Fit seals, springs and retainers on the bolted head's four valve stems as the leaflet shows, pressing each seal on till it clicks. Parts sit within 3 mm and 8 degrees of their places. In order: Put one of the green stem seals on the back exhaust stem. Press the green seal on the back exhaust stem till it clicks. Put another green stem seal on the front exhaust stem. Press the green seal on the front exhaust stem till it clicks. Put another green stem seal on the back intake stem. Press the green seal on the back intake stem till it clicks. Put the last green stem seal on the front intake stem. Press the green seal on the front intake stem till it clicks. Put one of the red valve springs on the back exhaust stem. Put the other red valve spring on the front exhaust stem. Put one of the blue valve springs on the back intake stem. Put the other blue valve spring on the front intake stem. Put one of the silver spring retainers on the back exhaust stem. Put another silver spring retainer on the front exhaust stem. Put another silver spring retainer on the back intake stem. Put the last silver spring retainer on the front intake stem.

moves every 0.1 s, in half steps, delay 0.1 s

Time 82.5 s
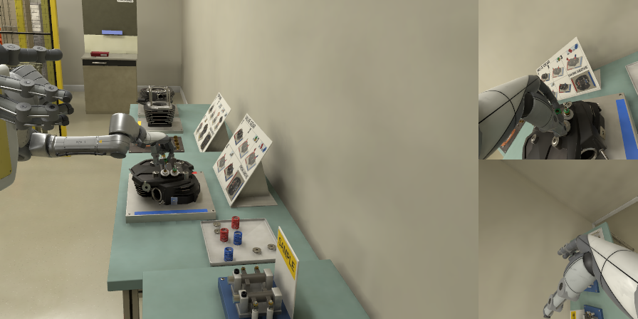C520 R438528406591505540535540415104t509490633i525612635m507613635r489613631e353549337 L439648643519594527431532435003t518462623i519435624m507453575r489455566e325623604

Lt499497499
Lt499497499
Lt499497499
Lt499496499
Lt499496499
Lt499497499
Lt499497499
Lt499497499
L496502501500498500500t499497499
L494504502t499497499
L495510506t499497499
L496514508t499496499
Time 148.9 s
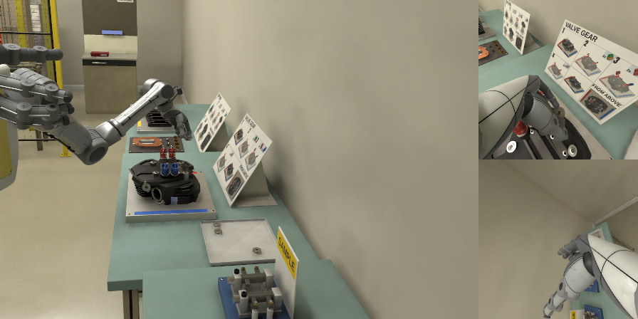C520 R438528406591505540535540416104t509490633i525612635m507613635r489613631e353549337 L454638682542580457476464410012t516469622i518430624m507453574r489455567e378626615

L421510578492500499500
L429524565494500499500
L451538535497500500500
L473544507
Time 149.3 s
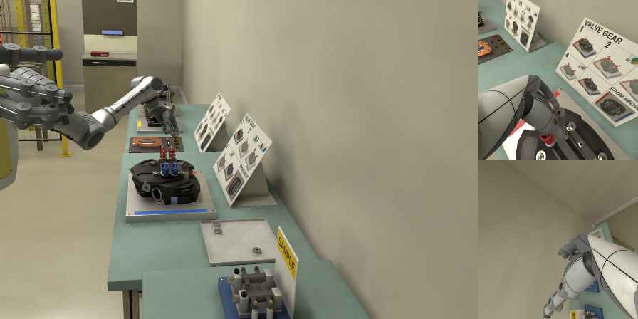C520 R438528406591505540535540415104t509490633i525612635m507613635r489613631e353549337 L439641697542577451474459413012t516469622i518430624m507453574r489455567e374615622

L491536491
L497522490
L500508493
hold
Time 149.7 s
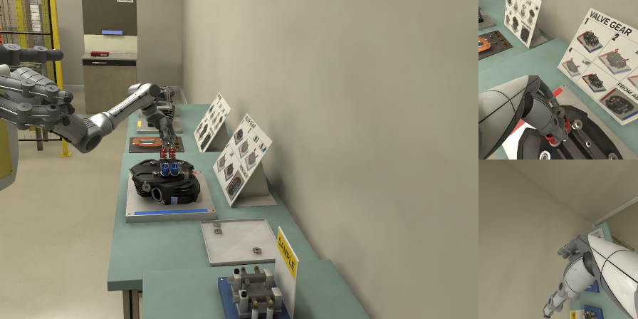C520 R438528406591505540535540415104t509490633i525612635m507613635r489613631e353549337 L438647696542577452474459413012t516469622i518430624m507453574r489455567e373618621

hold
hold
hold
hold
L496496498
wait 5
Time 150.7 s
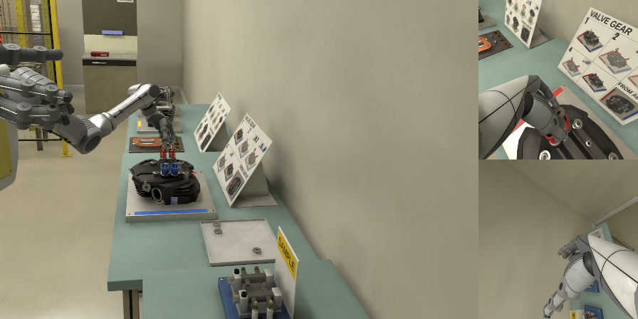C520 R438528406591505540535540415104t509490633i525612635m507613635r489613631e353549337 L438648696542577452475459412012t516469622i518430624m507453574r489455567e373618620

hold
L498498497499500498500
L499500496
L500504493
L500506493
L498508494
